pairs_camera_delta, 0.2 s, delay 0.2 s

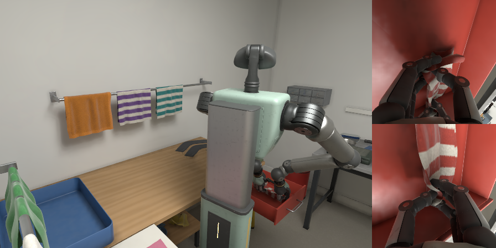R 609 459 1405, 37 73 57, 67 -63 38, 0, tips 0 -2 140, 23 1 144, 0 14 148, -23 -5 140. L 512 428 1509, 37 74 56, 67 -63 39, 0, tips 0 3 141, 23 5 141, 0 -15 148, -23 -3 145. Base. Camera 1550, 1 -95 -30

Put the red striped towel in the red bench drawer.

R: position x=-2 y=+3 z=-2 rotation rx=+0.2 ry=+0.1 rz=-0.4 thumb thumb_x=+0 thumb_y=+17 thumb_z=-11 index index_x=+0 index_y=-9 index_z=-4 middle middle_x=+0 middle_y=-22 middle_z=-9 ring ring_x=+0 ring_y=-1 ring_z=+0 | L: position x=-4 y=+2 z=-1 rotation rx=+0.4 ry=+0.1 rz=-0.2 thumb thumb_x=+0 thumb_y=-18 thumb_z=-11 index index_x=+0 index_y=+1 index_z=-1 middle middle_x=+0 middle_y=+22 middle_z=-10 ring ring_x=+0 ring_y=+10 ring_z=-5 | base forward=+0 left=+0 turn_left=+0.0
